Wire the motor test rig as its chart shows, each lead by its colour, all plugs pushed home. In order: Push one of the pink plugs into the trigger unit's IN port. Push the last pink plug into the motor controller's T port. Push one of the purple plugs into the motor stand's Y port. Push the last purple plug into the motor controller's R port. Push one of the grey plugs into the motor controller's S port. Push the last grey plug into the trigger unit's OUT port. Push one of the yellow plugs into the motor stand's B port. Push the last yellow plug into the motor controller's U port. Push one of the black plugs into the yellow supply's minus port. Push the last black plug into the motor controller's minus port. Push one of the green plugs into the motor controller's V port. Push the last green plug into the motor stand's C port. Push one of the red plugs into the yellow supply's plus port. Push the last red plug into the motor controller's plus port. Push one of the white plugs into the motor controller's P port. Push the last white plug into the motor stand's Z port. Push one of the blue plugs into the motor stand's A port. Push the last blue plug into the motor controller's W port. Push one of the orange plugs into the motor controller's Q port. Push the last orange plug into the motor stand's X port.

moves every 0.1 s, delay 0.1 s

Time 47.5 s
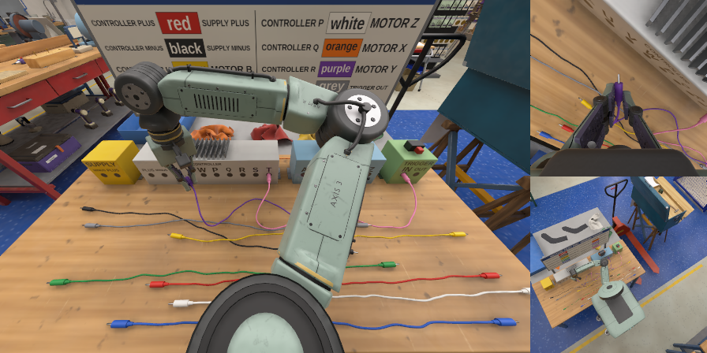C546 R448591334498600503582500557012e536542322 E500546

R539500501499518499500e532497477
R539502502500519499500
R538503503500519500500
R536506506500519500500
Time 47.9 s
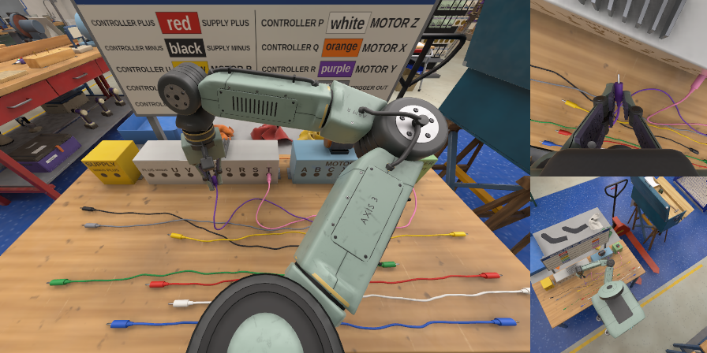C546 R466591335499600503595500530012e551541312 E500546

R532511510499518499500
R525519514499516499500
R518523516500513500500e510506493
R511523513501508500500
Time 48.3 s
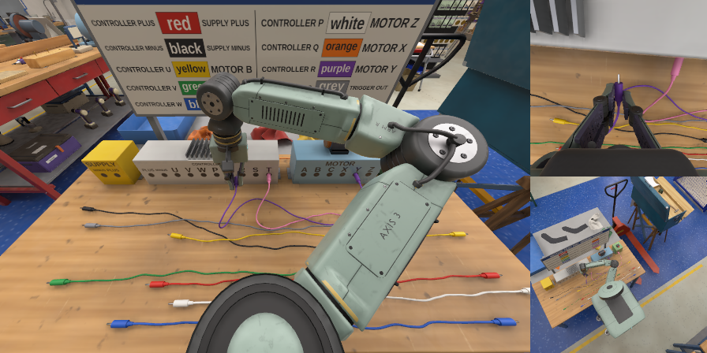C546 R478597340500600502600500505012e561544304 E500546

R503518508
R500511503
R500503501
hold
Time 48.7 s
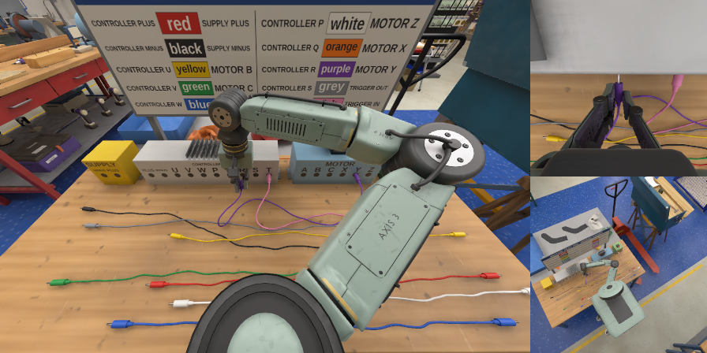C546 R480604343500600503600500500012e563547304 E500546

hold
R500500505
R499500510499500499500
R499500510
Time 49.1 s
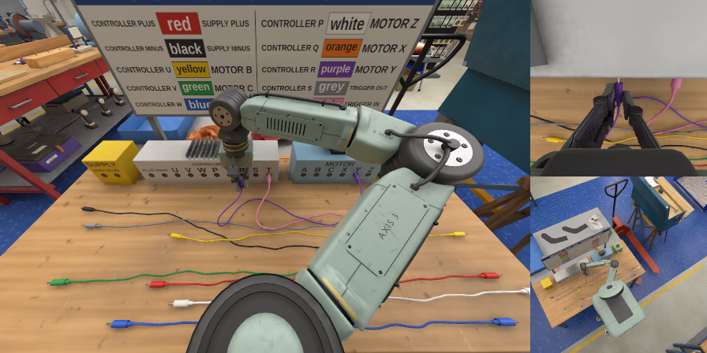C546 R480604345500600503600500500012e563547305 E500546

R500499509
R500499509
R500500511
R500500512
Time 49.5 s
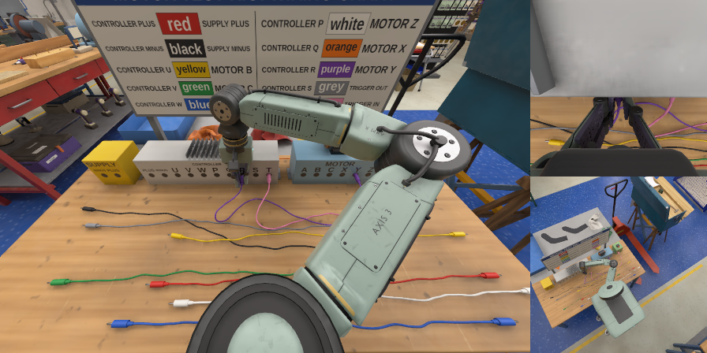C546 R480604348500600501600500500012e561548307 E500546

R500500512
hold
hold
R500500503e502497496
